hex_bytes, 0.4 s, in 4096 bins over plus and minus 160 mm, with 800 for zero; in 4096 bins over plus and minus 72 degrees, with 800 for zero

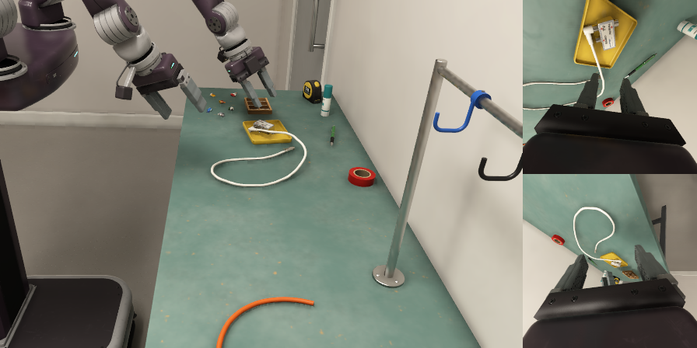R -145 392 975, 49 83 29, -85 37 37, 85. L 35 439 1195, 52 86 -3, 76 -44 48, 40. Camera 557, 3 49 87, 100 -6 0

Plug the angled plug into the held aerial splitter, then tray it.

done
